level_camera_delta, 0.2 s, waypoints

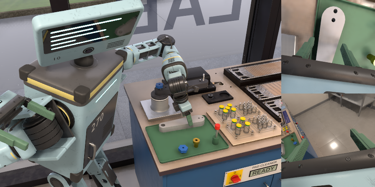R -275 411 523, 88 42 -22, -23 -4 -97, 110. L 184 814 1067, 27 96 6, 23 0 -97, 69. Base. Camera 860, -3 52 85, 100 5 0

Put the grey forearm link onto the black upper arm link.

R500500500500500500500 L501505500 B500500500
